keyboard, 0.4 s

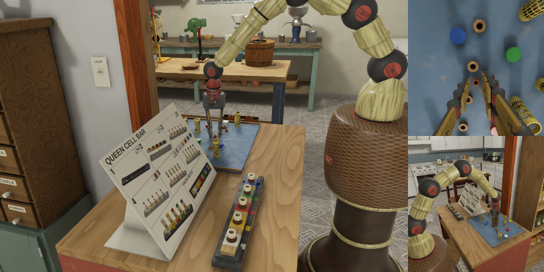R 28 558 1257, 0 100 0, -99 0 10, 24. Base. Camera 595, -2 42 91, 100 4 0

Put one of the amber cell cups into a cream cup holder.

> x16
